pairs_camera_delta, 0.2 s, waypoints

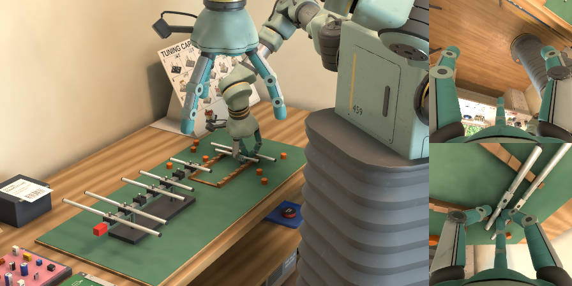R 95 32 2092, 17 76 63, 51 -62 60, 15, tips 0 -27 147, 8 5 147, -8 5 147. L 13 -51 1042, -1 92 40, -38 -37 85, 142, tips 0 82 147, 71 -41 147, -71 -41 147. Base. Camera 906, 1 -92 -40

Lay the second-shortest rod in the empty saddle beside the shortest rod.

R: position x=-1 y=+1 z=+0 rotation rx=+0.0 ry=-0.1 rz=+0.1 grip=-1 thumb thumb_x=+0 thumb_y=-1 thumb_z=+0 index index_x=+0 index_y=+0 index_z=+0 middle middle_x=+0 middle_y=+0 middle_z=+0 | L: position x=+0 y=+0 z=+0 rotation rx=+0.0 ry=+0.0 rz=+0.1 | base forward=+0 left=+0 turn_left=+0.0
